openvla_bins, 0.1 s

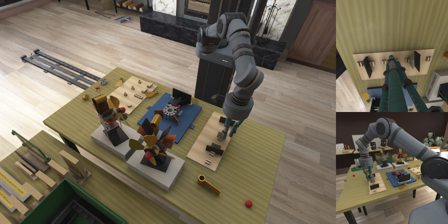R 258 92 866, -2 68 73, 16 72 -67, 19. Base. Camera 745, 1 -69 -73

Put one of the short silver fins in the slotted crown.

128 131 131 128 128 128 39 128 128 128
